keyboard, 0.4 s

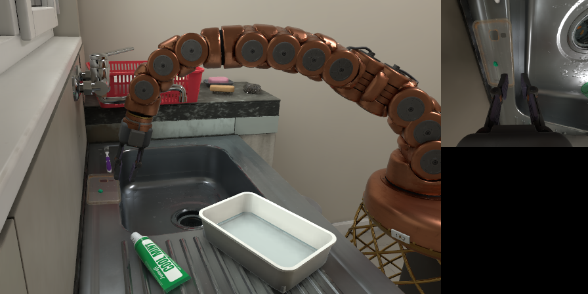R -221 393 828, -25 96 -8, 92 26 28, 25. Camera 448, 1 35 94, 100 -4 0

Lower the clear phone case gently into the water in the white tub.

> a7 f21 s2 x5
